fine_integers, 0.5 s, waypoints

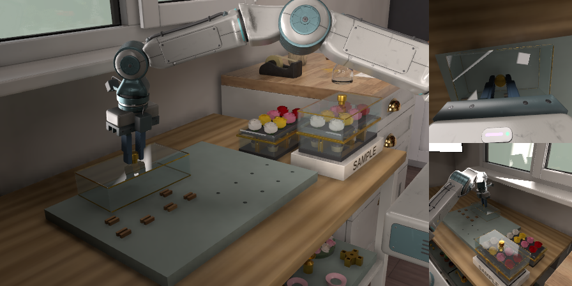R 701 337 102, 14 0 -99, -7 -100 -1, 23. Base. Camera -43 949 480, 59 -72 -35, -78 -62 -4
70084,33682,10185,-31295,1127,-2189,2304,0,0,0

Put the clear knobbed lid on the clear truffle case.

68838,27856,18154,-31290,839,-2202,9,-2,-1,4
